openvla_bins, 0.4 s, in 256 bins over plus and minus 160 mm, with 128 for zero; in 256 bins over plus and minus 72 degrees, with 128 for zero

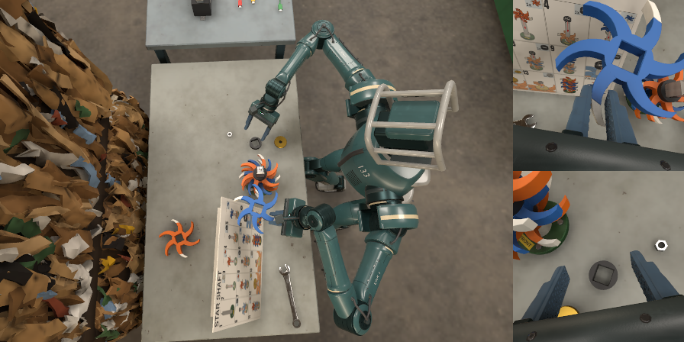R -5 -157 1295, -36 68 64, -81 -57 15, 73. L 55 153 1030, -57 14 81, 14 -95 26, 17. Base. Camera 1332, 1 -26 -97

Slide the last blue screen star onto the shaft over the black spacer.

129 144 170 131 126 115 168 142 73 163 128 123 109 0 128 128 128
